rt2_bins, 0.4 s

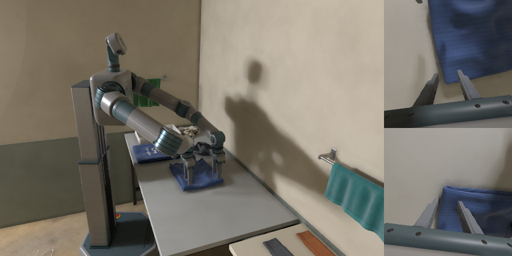R 487 -178 76, 5 9 -99, -32 94 7, 53. L 662 -116 75, 4 10 -99, -33 94 8, 52. Base. Camera 465 -1466 900, 3 93 -36, 100 -2 2

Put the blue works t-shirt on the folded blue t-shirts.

0 128 128 104 130 127 128 149 128 128 104 128 126 129 152 128 128 128
